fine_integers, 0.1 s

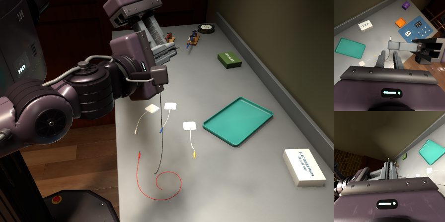R 495 -125 375, 56 82 -10, 28 -30 -91, 4. L 474 -105 370, 49 -41 -77, -56 -83 8, 22. Camera 502 -642 636, -2 78 -63, 100 1 -2
49525,-12530,37481,-17229,1544,-7605,356,47402,-10466,36975,26158,-7613,9073,2221

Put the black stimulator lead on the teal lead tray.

49462,-12438,37510,-17222,1527,-7628,0,47581,-10678,36643,26138,-7616,9113,2221
